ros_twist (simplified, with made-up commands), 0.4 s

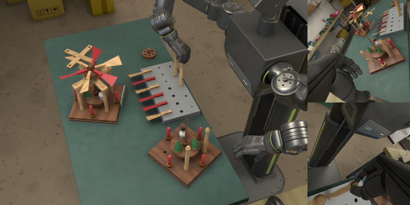R 286 -178 181, 0 0 -100, -60 80 0, 1, tips 13 29 105, 13 50 105, 5 37 62, -8 34 56, -18 33 50. L 295 371 265, 0 0 -100, -71 70 0, 36, tips 12 -15 104, 18 -63 105, 3 -64 105, -10 -64 102, -23 -66 92. Base. Camera 764 866 1233, -21 -62 -75, -94 33 -1

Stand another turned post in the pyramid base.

right_twist: {linear: {x: 0.013, y: 0.013, z: 0.060}, angular: {x: 0.00, y: 0.00, z: -0.01}}
right_gripper: {position: 0.000}
right_thumb: {thumb_x: 0.001, thumb_y: 0.011, thumb_z: -0.002}
right_index: {index_x: 0.002, index_y: -0.011, index_z: -0.002}
right_middle: {middle_x: 0.000, middle_y: 0.000, middle_z: -0.008}
right_ring: {ring_x: 0.000, ring_y: 0.000, ring_z: -0.006}
right_little: {little_x: 0.001, little_y: 0.001, little_z: -0.008}
left_twist: {linear: {x: 0.000, y: 0.000, z: 0.000}, angular: {x: 0.00, y: 0.00, z: 0.00}}
left_gripper: {position: 0.036}
left_thumb: {thumb_x: 0.000, thumb_y: 0.000, thumb_z: 0.000}
left_index: {index_x: 0.000, index_y: 0.000, index_z: 0.000}
left_middle: {middle_x: 0.000, middle_y: 0.000, middle_z: 0.000}
left_ring: {ring_x: 0.000, ring_y: 0.000, ring_z: 0.000}
left_little: {little_x: 0.000, little_y: 0.000, little_z: 0.000}
cmd_vel: {linear: {x: 0.000, y: 0.000}, angular: {z: 0.000}}
